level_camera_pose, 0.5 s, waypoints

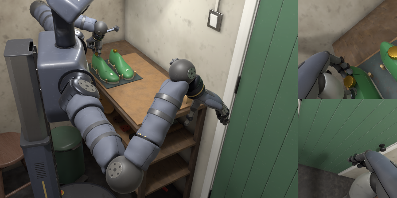R 208 604 769, 0 100 0, 96 0 27, 96, tips 15 -12 123, 21 106 124, 4 106 125, -13 107 122, -28 104 102. L -260 809 1622, 1 100 1, 52 0 -86, 30, tips 15 -25 124, 24 -69 126, 6 -69 125, -10 -40 66, -22 -39 59. Base. Camera 925, 3 57 82, 100 -5 0
R552651442500600500596500527096t500500500i500500500m500500500r500500500l500500500 L435702655501600501552500414030t500500500i500500500m500500500r500500500l500500500 B500500500

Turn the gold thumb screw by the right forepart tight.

L435702655500600500564500423029
